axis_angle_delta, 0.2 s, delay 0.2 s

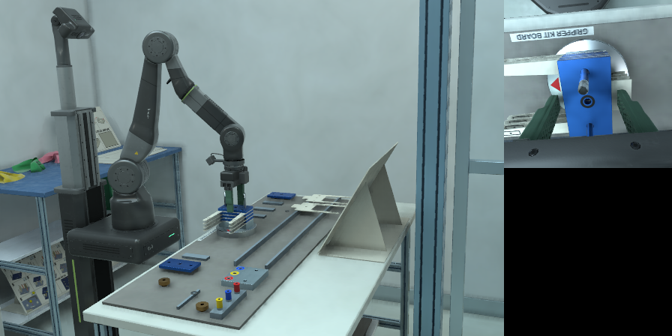R 422 64 97, -1 -1 -100, 0 100 -1, 68. Base. Camera 1189 -1470 585, -41 89 -21, 91 41 -4

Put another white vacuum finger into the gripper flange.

position: 1.2 3.0 6.2; rotation: 0.36 -0.93 -0.03 0.1; gripper: 6.4
base: 0.0 0.0 0.0
